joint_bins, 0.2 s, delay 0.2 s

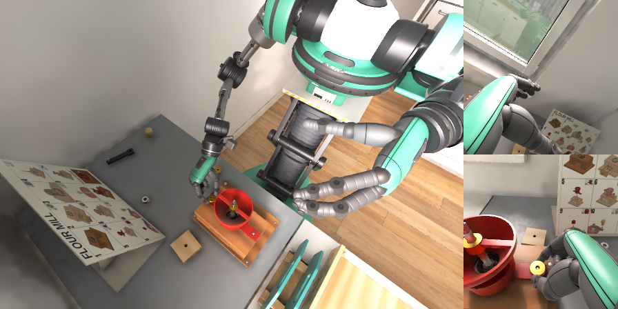R joints 11 29 -25 107 20 -54 62, 513 -114 105, 17 54 -83, 95 -31 -1, 8, tips 13 31 123, 15 64 125, 7 45 63, -10 43 56, -22 42 51. L joints 65 49 -37 117 -124 61 -74, 534 79 535, 33 -88 -35, -93 -37 4, 96, tips 15 12 123, 21 -106 124, 4 -106 125, -13 -107 122, -28 -104 102. Torso joints 368. Base. Camera 733 87 775, -48 -30 -82, -59 81 5

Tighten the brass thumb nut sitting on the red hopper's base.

128 128 128 128 128 128 128 0 129 128 127 128 128 128 128 128 128 128 128 128 128 128 128 128 128 128 128 128 128 128 255 128 128 128 128 128 128 128 128 128 128 128 128 128 128 128 128 128 128 128
